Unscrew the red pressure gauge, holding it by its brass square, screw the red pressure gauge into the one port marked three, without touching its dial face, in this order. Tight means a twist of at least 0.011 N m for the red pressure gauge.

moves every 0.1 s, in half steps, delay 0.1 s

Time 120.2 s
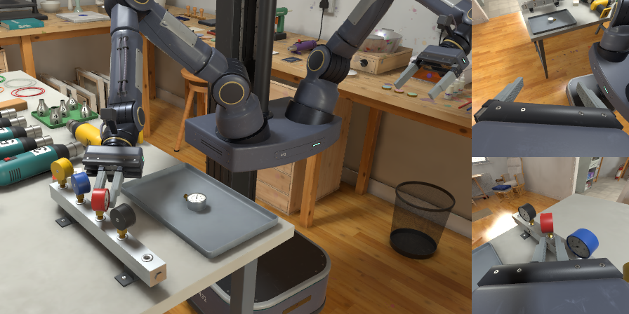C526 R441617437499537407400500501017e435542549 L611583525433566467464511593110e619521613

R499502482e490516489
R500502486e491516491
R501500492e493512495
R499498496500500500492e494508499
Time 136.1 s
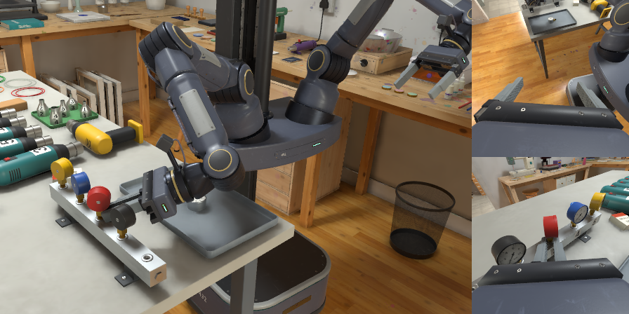C526 R443618432408537491490500599012e465559498 L611583525433566466464511593110e619521613

R500498500498518500505
R500498500498510500500
hold
hold
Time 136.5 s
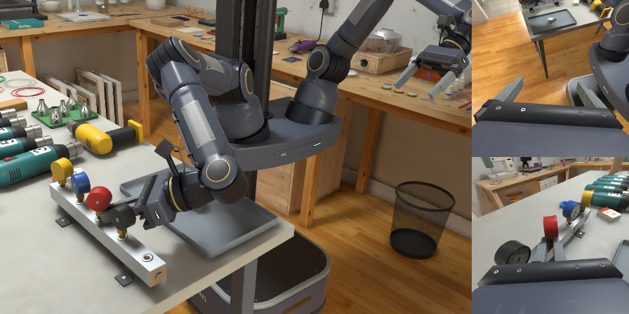C526 R443618431407537506506500600012e468564494 L611583525433566466464511593110e619521613

hold
hold
hold
R505496503
R510494503
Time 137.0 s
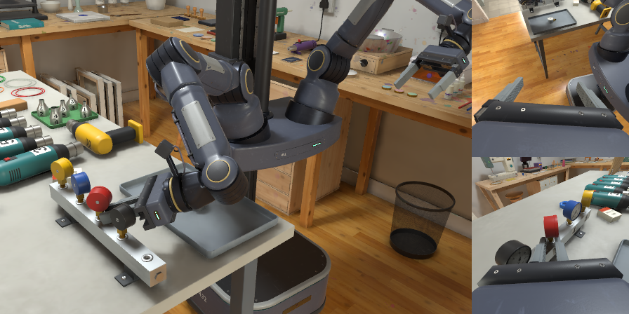C526 R443618431407537505506500600017e468564494 L611583525433566466464511593110e619521613

R519492503500498500500
R523492503500492500500
R521492505500484502500
R515492508499474506511
